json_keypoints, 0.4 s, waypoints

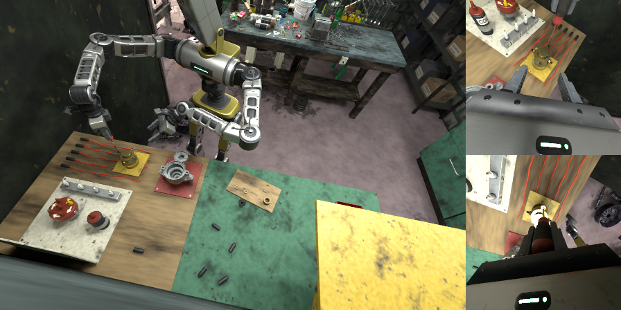R 546 -197 241, 0 0 -100, -60 -80 0, 29. L 439 -58 216, 53 -58 -62, -73 -68 0, 62. Base. Camera 835 490 996, -52 -19 -83, -47 88 9
{"right": {"points": [545.5, -196.8, 361.0, 560.3, -177.5, 240.9, 531.0, -216.8, 241.0]}, "left": {"points": [375.1, 11.6, 289.8, 409.0, -85.8, 215.9, 469.3, -29.9, 215.6]}, "base": [0.0, 0.0, 0.000]}

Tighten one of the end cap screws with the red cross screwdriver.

{"right": {"points": [545.2, -197.9, 361.3, 543.0, -188.2, 241.3, 548.0, -207.7, 241.4]}, "left": {"points": [375.0, 11.7, 289.7, 408.9, -85.7, 215.8, 469.2, -29.7, 215.5]}}
